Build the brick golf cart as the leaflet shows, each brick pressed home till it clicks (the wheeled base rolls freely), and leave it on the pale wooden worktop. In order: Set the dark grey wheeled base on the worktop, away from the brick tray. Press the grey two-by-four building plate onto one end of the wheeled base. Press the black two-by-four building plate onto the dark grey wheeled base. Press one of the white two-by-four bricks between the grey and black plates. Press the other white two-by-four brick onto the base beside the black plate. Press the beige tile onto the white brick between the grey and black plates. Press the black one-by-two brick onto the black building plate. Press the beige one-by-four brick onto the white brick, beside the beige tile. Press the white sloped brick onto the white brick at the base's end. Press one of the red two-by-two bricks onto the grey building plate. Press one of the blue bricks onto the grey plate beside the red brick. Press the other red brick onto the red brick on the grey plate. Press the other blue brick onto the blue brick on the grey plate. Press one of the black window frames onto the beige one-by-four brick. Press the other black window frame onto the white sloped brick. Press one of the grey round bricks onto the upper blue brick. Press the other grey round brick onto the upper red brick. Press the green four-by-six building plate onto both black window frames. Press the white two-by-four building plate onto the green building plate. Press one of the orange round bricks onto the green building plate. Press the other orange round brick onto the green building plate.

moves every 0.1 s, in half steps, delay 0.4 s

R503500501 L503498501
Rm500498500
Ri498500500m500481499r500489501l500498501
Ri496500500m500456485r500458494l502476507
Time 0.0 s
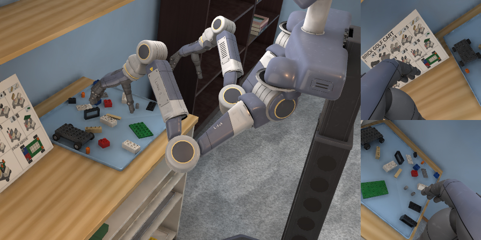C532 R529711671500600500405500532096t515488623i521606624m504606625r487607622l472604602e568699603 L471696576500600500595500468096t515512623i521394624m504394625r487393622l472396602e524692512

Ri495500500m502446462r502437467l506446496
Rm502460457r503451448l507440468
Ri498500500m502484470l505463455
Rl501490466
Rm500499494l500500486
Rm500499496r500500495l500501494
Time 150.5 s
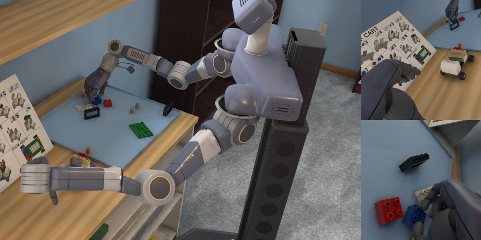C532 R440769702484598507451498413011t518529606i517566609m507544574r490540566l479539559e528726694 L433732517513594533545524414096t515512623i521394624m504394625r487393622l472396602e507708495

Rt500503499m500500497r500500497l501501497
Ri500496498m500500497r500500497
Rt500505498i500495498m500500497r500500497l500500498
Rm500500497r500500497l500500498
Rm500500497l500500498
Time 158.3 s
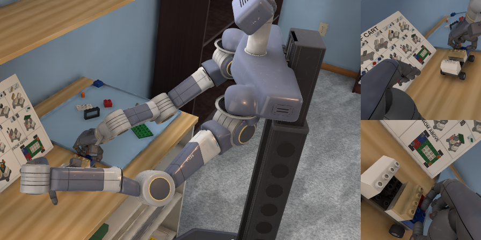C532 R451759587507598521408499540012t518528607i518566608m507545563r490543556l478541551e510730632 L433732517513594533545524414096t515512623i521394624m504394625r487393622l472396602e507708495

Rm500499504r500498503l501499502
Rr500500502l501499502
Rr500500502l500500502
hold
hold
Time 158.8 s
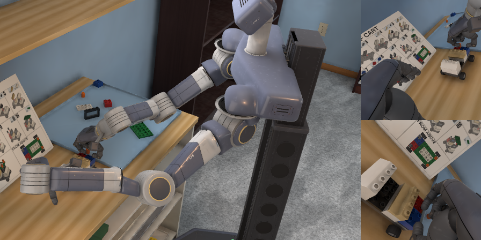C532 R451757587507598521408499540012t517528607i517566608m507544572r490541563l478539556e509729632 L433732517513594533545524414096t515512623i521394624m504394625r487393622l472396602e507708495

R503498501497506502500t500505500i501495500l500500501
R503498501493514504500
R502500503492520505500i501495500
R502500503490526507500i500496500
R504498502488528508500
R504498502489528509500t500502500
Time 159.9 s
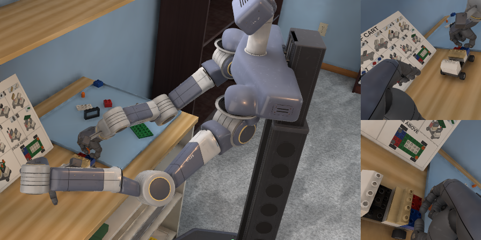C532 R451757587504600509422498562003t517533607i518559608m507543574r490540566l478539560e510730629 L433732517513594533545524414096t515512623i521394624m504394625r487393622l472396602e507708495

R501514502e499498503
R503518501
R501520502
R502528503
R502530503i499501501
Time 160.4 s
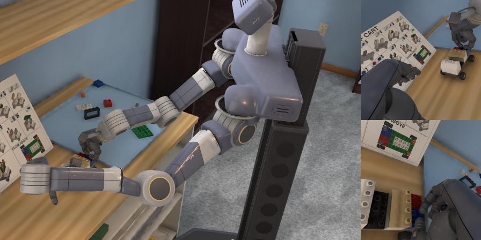C532 R451759586498600502434497575000t518535606i519558608m506543574r490540566l479539560e512731628 L433732517513594533545524414096t515512623i521394624m504394625r487393622l472396602e507708495

R503530505
R505526504t500498504i499502503
R505516504t500498503i499502502
R505506504t501502501i500499500m500500498r500500498l500500499
R504498502t501505499i501495499m501500497r500500497l500500497
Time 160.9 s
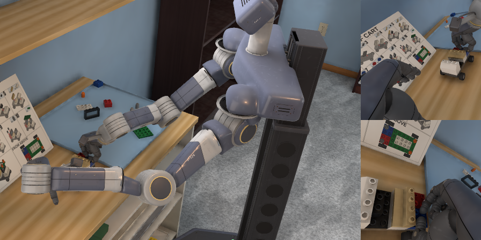C532 R451761586496600502434496575000t517537604i519557606m506543574r490540566l479539560e512731628 L433732517513594533545524414096t515512623i521394624m504394625r487393622l472396602e507708495

R504492502t501506498i501494498m501500497r500500497l501500497
Rt500503499i500497499m500500497r500500497
R504494502t500494503i499505503m500500502r500500502l500500502
Rr500500502
Rr500500502
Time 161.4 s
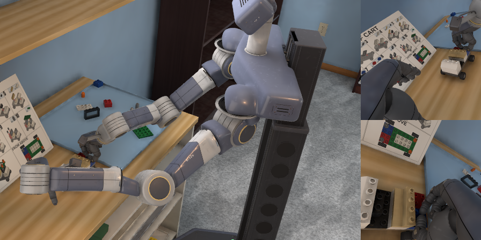C532 R451761586498600502434497575000t518540604i519555605m506543572r490540564l479539558e512731628 L433732517513594533545524414096t515512623i521394624m504394625r487393622l472396602e506708495

Rm500501502r500500502l500500501
Rr500500501
Rt499495500i499505500
R501490502t499492500i499508499
R501484502
R504480502
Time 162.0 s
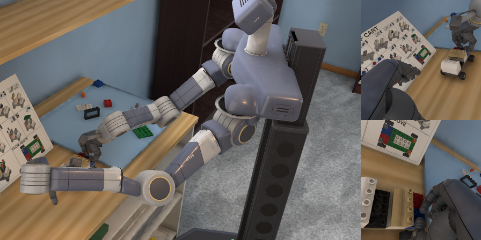C532 R451760586498600502434497575001t518535606i518559608m507544574r490540566l478539559e512731628 L433732517513594533545524414096t515512623i521394624m504394625r487393622l472396602e507708495

R503478505i500501500
R502474513500502500500
R503476529
R503488560500506500500
R503502589500510500500e522536541
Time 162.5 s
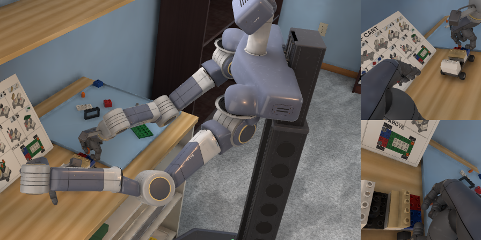C532 R451757586498600502434497575013t517528606i517566607m507544575r490540566l478539559e511730628 L433732517513594533545524414096t515512623i521394624m504394625r487393622l472396602e507708495

R503508603500510500500e534544540
R505510607500510500500e532538546
R504510608500512500500
R504510608500512500500
R504510605500512500500
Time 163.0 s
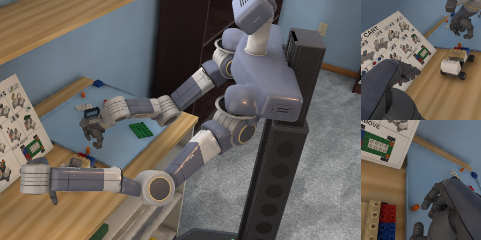C532 R451753599498600502438497578013t517527606i518567607m507544575r490540566l478539559e513734635 L433732517513594533545524414096t515512623i521394624m504394625r487393622l472396602e507708495

R504508605502512499500
R504508608502510499500
R504508608501510502500
R504510608501512502500e525510538
R505510607500512500500
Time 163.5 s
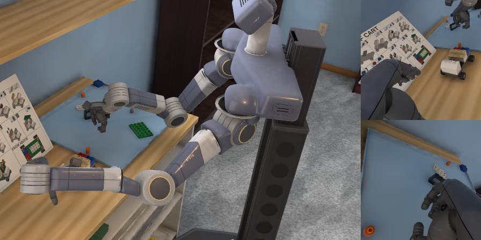C532 R452757632498600502447498585013t517527606i518567607m507544575r490540566l478539559e522743648 L433732517513594533545524414096t515512623i521394624m504394625r487393622l472396602e507708495

R504508605500510500500
R502508606500510500500
R504510608500512500500
R504510605501512502500
R505508602501510502500
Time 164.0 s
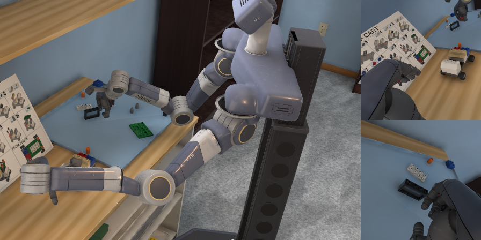C532 R453759659499600502456498590013t517527606i518567607m507544575r490540566l478539559e529747659 L433732517513594533545524414096t515512623i521394624m504394625r487393622l472396602e507708495

R504508593500510500500
R503506570500508500500e499492524
R504502546
R503500522503502501500 L503498501
hold
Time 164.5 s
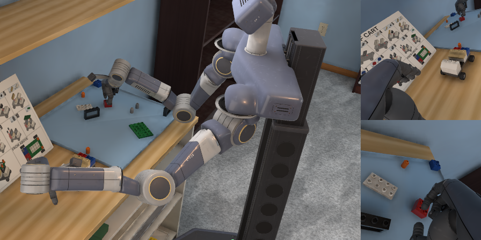C532 R454762691499600502466498594013t517527606i518567607m507544575r490540566l478539559e534747665 L433732517513594533545524414096t515512623i521394624m504394625r487393622l472396602e507708495

hold
hold
hold
hold
hold
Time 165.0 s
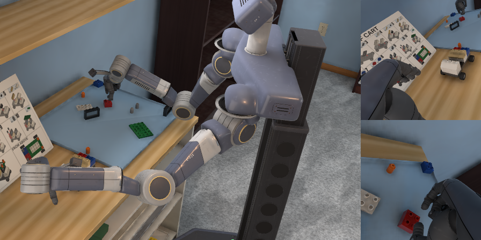C532 R454763699499600503469497595013t517527606i518567607m507544575r490540566l478539559e534746669 L433732517513594533545524414096t515512623i521394624m504394625r487393622l472396602e507708495

hold
R502514499
R503528501498500501500
R503532501
R501528502
R501516502
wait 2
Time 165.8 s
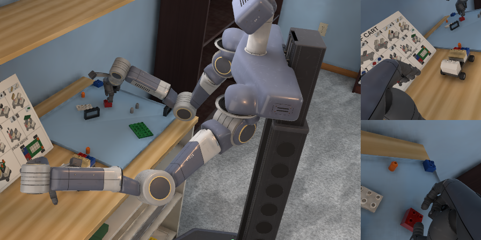C532 R454766699499600502469497595013t517527606i518567607m507544575r490540566l478539559e535747668 L433732517513594533545524414096t515512623i521394624m504394625r487393622l472396602e507708495

hold
hold
Rt501499501
R504502502
hold
R503502501t500499501
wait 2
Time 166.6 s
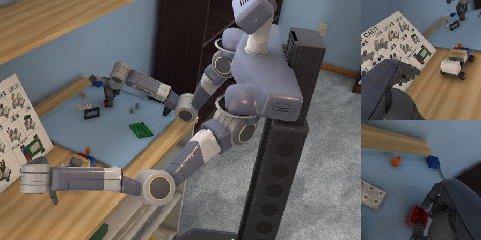C532 R454770699499600502469498595013t517527606i518567607m507544575r490540566l478539559e536748667 L433732517513594533545524414096t515512623i521394624m504394625r487393622l472396602e507708495

Rt499504501i500496501
hold
Rt500504500i500495500
Ri501495500
Rt500499500i500495500
Rt500501499i500497499m500500499
Rt501505497i501495497m500500497r500500497l501501498
Rt501508496i501493496
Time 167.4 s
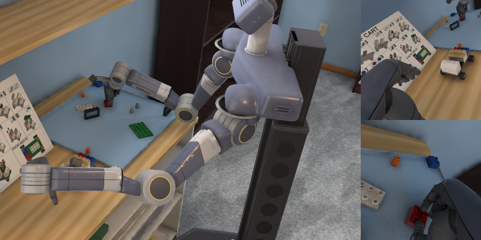C532 R454770699499600502469497595008t517530607i518563608m507544575r490540566l478539559e536748667 L433732517513594533545524414096t515512623i521394624m504394625r487393622l472396602e507708495

Rm500500497r500500497l501501497
Rt502508497i502490496m500500497r500500497
Rm500500497r500500497l500500498
hold
Rt501508496m500500497r500500497l500500498
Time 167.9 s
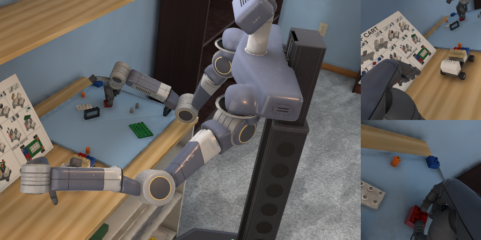C532 R454770699499600502469497595008t517530606i518562608m507544572r490540563l479540557e536748667 L433732517513594533545524414096t515512623i521394624m504394625r487393622l472396602e507708495

R502500499
R503492501m500500497r500501497l500501498
R502480499
R502468499t501506497i501493496m500500497l500501498
R501454487498496501500t501503498i501495497m500501498r499501499
R498438468498492501500r499502499
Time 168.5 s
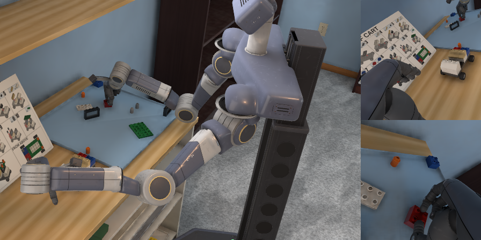C532 R454770699499600502469497595008t517530607i518562608m507544567r490540559l479540554e536748667 L433732517513594533545524414096t515512623i521394624m504394625r487393622l472396602e507708495

R495444441500488500500i501495498
R494464418500482500500m500500501r500501500
R494482406500478500500
R493492402500478500500t500504498e490500485
R492496400500478500500
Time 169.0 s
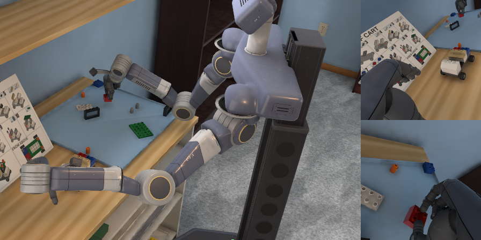C532 R454759695498600501466498594008t518530607i518562608m507545563r490542557l478542552e533746668 L433732517513594533545524414096t515512623i521394624m504394625r487393622l472396602e507708495

R493496402500478500500i501494497m500500499
R495496401500478500500
R494494399500478500500r500501499
R492494400500478500500t500505497m500500499
R491496403497478499500t499505497
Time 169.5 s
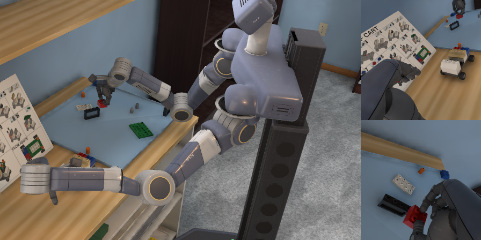C532 R451754669498600502448497586008t518530607i518562608m507545564r490542557l478542551e530746663 L433732517513594533545524414096t515512623i521394624m504394625r487393622l472396602e507708495

R493496402497478499500
R493496402500478500500e475484476
R493494402500478500500i501493496e474482474
R494494403498478501500t500506497e475482469
R494496403498478501500i501492496
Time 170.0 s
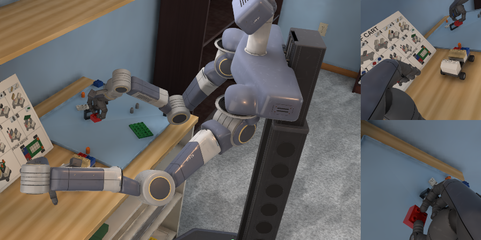C532 R449753641498600502431497573008t518530607i518562608m507545563r490543556l478542551e525745656 L433732517513594533545524414096t515512623i521394624m504394625r487393622l472396602e507708495

R493496402498478501500t500507497
R492494405498478501500
R493494409500478500500
R496502428500482500500t500508496i502491495
R499514458498490501500
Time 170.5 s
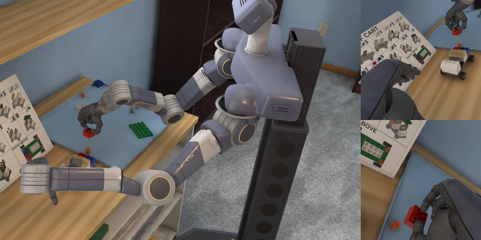C532 R446752613498600501417497556008t518530607i518562608m507545563r490543556l478542551e518740647 L433732517513594533545524414096t515512623i521394624m504394625r487393622l472396602e507708495

R500516481498496501500t500509495i502490495
R502508496
hold
hold
hold
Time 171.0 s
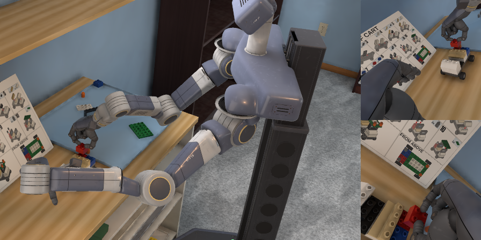C532 R444753591497600501409497542008t518530607i518562608m507545563r490543556l478542551e513735637 L433732517513594533545524414096t515512623i521394624m504394625r487393622l472396602e507708495

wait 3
R501498502
hold
hold
R502498503
hold
hold
R500500500503496498500
R498502497507494496500
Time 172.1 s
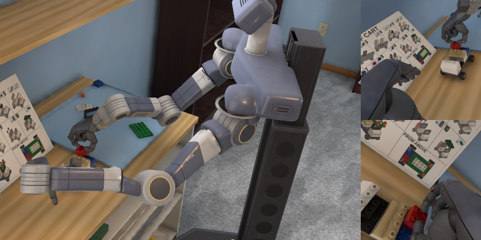C532 R444754591497600501409497541008t518531607i518562608m507545563r490543556l478542551e514735637 L433732517513594533545524414096t515512623i521394624m504394625r487393622l472396602e507708495

R501506497
R502508499
R501506502
hold
hold
hold
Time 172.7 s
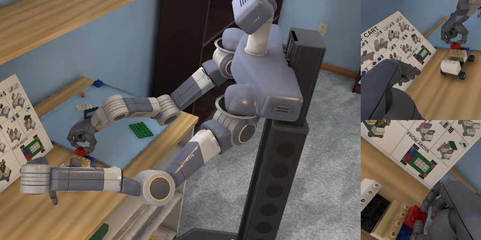C532 R444755590499600504408498539008t518531607i518562608m507545563r490543556l478542551e513734636 L433732517513594533545524414096t515512623i521394624m504394625r487393622l472396602e507708495

hold
R501506502i502489494
R501512502t500510495
R502516503508500497500
R502522503513500494500
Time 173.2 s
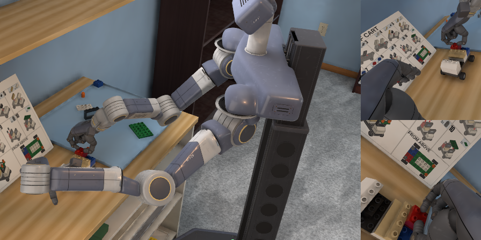C532 R444755590499600504408498539008t518531607i518562608m507545563r490543556l478542551e513735636 L433732517513594533545524414096t515512623i521394624m504394625r487393622l472396602e507708495

R501524502513500494500
R502526503513500494500
R502528506
R502526506504500495500
R502518506
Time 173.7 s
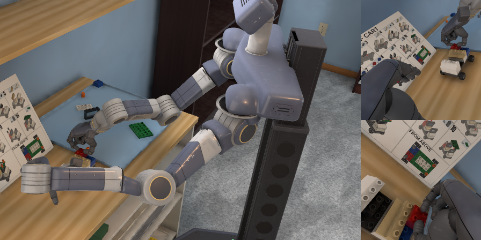C532 R444756590500600508408497538008t518531606i518562608m507545563r490543556l478542551e513734635 L433732517513594533545524414096t515512623i521394624m504394625r487393622l472396602e507708495

R502510506
R502502503
R502498503
R502498503
hold
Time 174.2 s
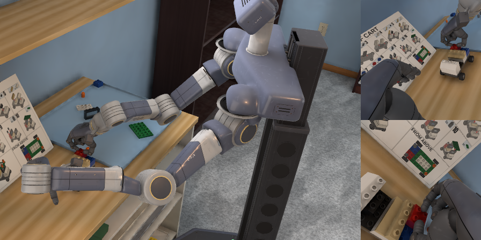C532 R444757590502599513408497538008t518531606i518562607m507545563r490543556l478542551e511732633 L433732517513594533545524414096t515512623i521394624m504394625r487393622l472396602e506708495

hold
hold
hold
R503498501t500505498i501494498
R503496501t500499500i500499500
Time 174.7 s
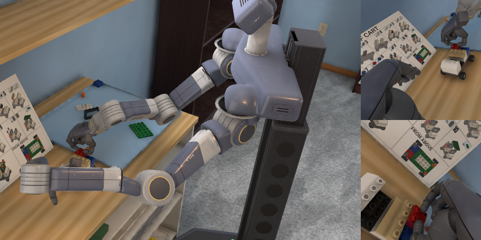C532 R444756590503599513408498538008t518531607i518562608m507545563r490543556l478542551e511732633 L433732517513594533545524414096t515512623i521394624m504394625r487393622l472396602e507708495

R503490501t500498500i500502500
R502484503t500497501i500503500
R502476511t499496500i499505500m500500501r500500501e488490508
R501474523t499498500m500499505r500500503l500499504
R498486552498502501500t500499499m500498507r500499504l500499503
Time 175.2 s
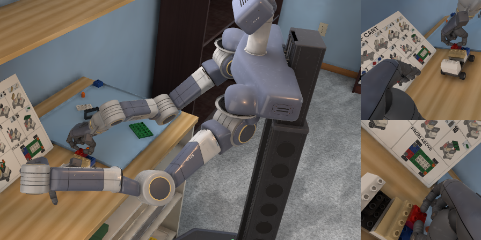C532 R444756590503599514408498538008t518530607i518562608m507545563r490543556l478542551e511732633 L433732517513594533545524414096t515512623i521394624m504394625r487393622l472396602e507708495

R498500580498504501500m500498507r500499504l501498505
R499506597498504501500m500500506r500496504l501499504
R498506602497504502500r500497504l500500503
R498506602496504501500m499501503r500499504l500500502
R498508602497504499500r500501503
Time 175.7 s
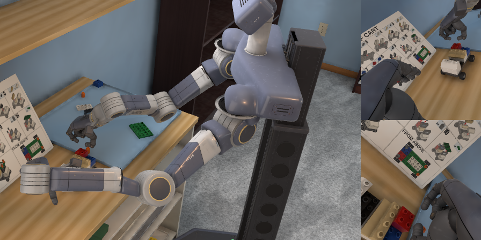C532 R443751596503599513408497539014t517526607i517567608m507544567r490543559l478541554e510732637 L433732517513594533545524414096t515512623i521394624m504394625r487393622l472396602e507708495

R498508602498504501500m500500501
R498506602498504501500l501500501e528514546
R498506602498504501500e527512545
R499508601498504501500l500500501e527512537
R498508599498504501500e526510533
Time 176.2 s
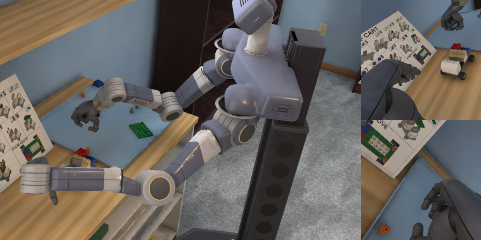C532 R442753623503599510409498542014t517526606i517567608m506544574r490540565l478539559e518740652 L433732517513594533545524414096t515512623i521394624m504394625r487393622l472396602e507708495

R496508600499504503500
R498506602499506503500
R499508601497506502500
R498508602
R498508602498504501500
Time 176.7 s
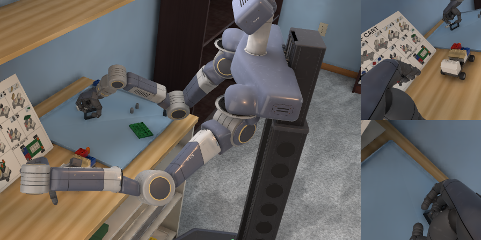C532 R441755649502600508411498545014t517526606i517567608m506543574r490540566l479539560e526744664 L433732517513594533545524414096t515512623i521394624m504394625r487393622l472396602e507708495

R496506600498504501500
R496506600498504504500e506490532
R498506602498504504500
R499506601498504501500
R498506599498504501500
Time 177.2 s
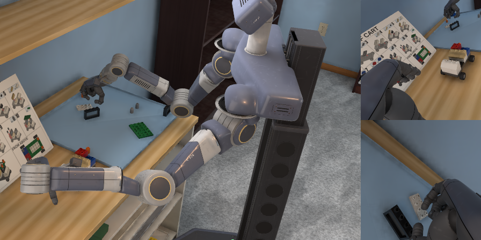C532 R440758677501600506413498549014t517526606i517567608m506543574r490540566l478539560e531744671 L433732517513594533545524414096t515512623i521394624m504394625r487393622l472396602e507708495

R496506600499504503500
R498506602499504503500
R498506599498504504500
R499506594498504504500
R499506587499504503500
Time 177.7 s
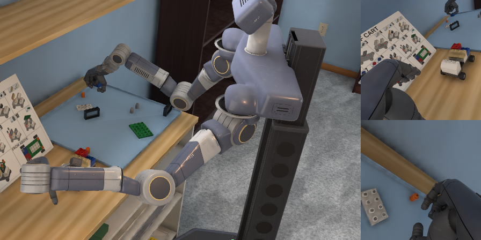C532 R439760708500600503415498553014t517526606i517567608m506543574r490540566l478539560e532741679 L433732517513594533545524414096t515512623i521394624m504394625r487393622l472396602e507708495

R499504568501504502500
R501502545
R501500521500502500500
hold
hold
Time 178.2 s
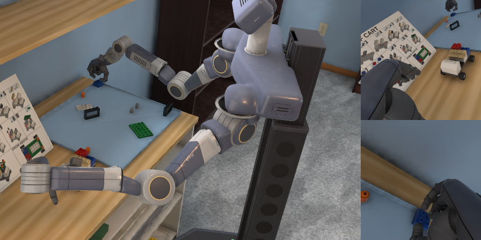C532 R438762735498600501417498556014t517526606i517567608m506543574r490540566l478539560e528733688 L433732517513594533545524414096t515512623i521394624m504394625r487393622l472396602e507708495

hold
hold
hold
R502498496
hold
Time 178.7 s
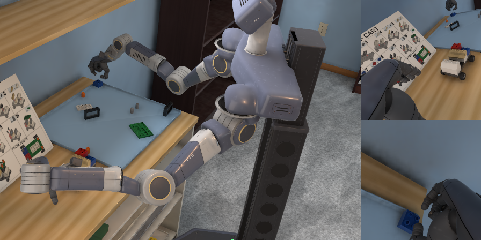C532 R437763741498600501418498557014t517526606i517567608m506543574r490540566l478539560e527730690 L433732517513594533545524414096t515512623i521394624m504394625r487393622l472396602e507708495

hold
hold
R503514501
R503528501501498502500
R503532501
R503526501
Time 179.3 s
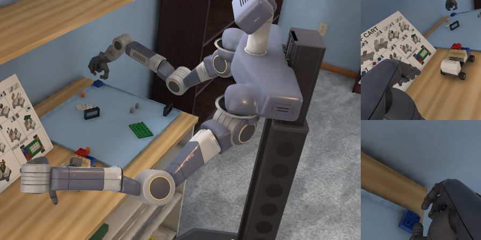C532 R437763740498600501418498557014t517526606i517567608m506543574r490540566l478539560e527730689 L433732517513594533545524414096t515512623i521394624m504394625r487393622l472396602e507708495

R503514501
R502504499
hold
hold
Rt500505500i501494499
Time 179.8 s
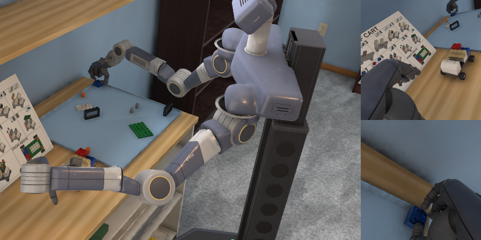C532 R438769741498600502417497556014t517526606i517567608m506543574r490540566l478539560e528732688 L433732517513594533545524414096t515512623i521394624m504394625r487393622l472396602e507708495

hold
Ri500499499
Rt500501499i500498499
Rt501502498i501496498m500500498r500500498l501500498
Rt501502499m500500497r500500497
Rt501504499i501495499m500500497r500500497l501500497
Rt500505499m500500497r500500497
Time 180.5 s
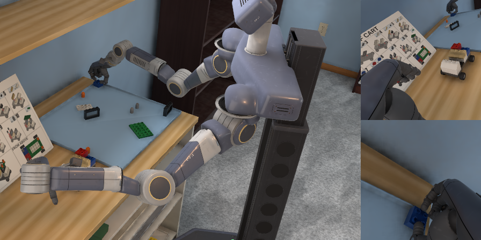C532 R437770741497600502417497556011t517528607i517565608m506543574r490540566l478539560e528732688 L433732517513594533545524414096t515512623i521394624m504394625r487393622l472396602e507708495

Rt500506498i501494498m500500497r500500497l500500498
Rt500507497i501493497m500500497r500500497l500500498
Rt501508497i501492497m500500497r500500497l500500498
R502498499i501491496m500500497l500501498
R503492501i501492496m500500497r500501498l500501498e503494508
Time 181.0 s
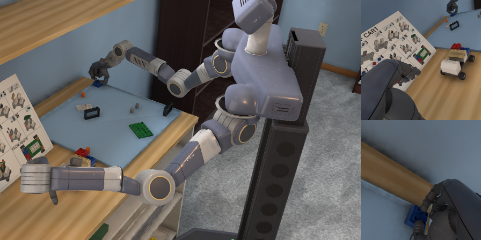C532 R438770741497600502417497556008t518530606i518563607m507544571r490540563l479539557e528732688 L433732517513594533545524414096t515512623i521394624m504394625r487393622l472396602e507708495

R503482498498498501500t501505498i501494498m500500497r500501498l500501498
R502468492t501504498i501496498m500501498l500501498
R505466471500490500500r499501499
R507472438500480500500r499502499
R509482415500474500500t500503498
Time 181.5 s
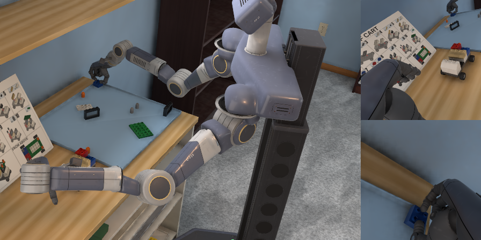C532 R438769741498600502417497556007t517531607i518562608m507544566r490540559l479540553e529732689 L433732517513594533545524414096t515512623i521394624m504394625r487393622l472396602e507708495

R510486405500470500500t500504498i501495498r500501500
R512486401500466500500t500505498
R512486399500466500500t500506497i501493497r500500499
R511488400500468500500
R511488400499468498500t500507497i501492496m500500499
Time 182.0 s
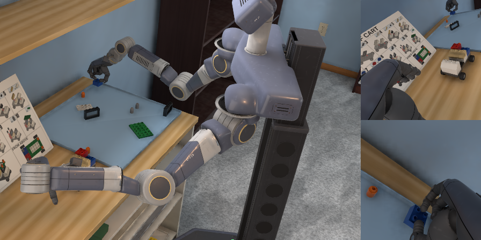C532 R439762728497600501411497545008t518531606i518562608m507545564r490542557l478541551e532736686 L433732517513594533545524414096t515512623i521394624m504394625r487393622l472396602e507708495

R511486400499468498500t501508496i502491495e507512488
R510486402498468501500
R512488401498468501500t501509496r500501500
R511486400499466498500t500509496
R510486402499466498500
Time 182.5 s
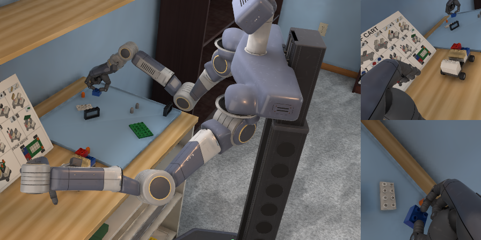C532 R441759700497600501401496515008t518531607i518562608m507545563r490542556l478541551e536743679 L433732517513594533545524414096t515512623i521394624m504394625r487393622l472396602e507708495

R510488402498468501500
R512488401498468501500
R512486401499468498500
R510486402500468500500
R510486402500468500500e480490494
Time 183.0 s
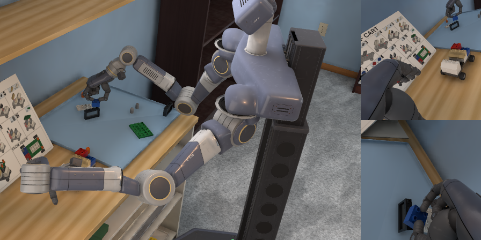C532 R444755675497600500401497486008t518531607i518562608m507545563r490543556l478541551e536745675 L433732517513594533545524414096t515512623i521394624m504394625r487393622l472396602e507708495

R510486402498468501500
R510486402498468501500
R512486401500468500500
R510486402500468500500
R510488402497468499500
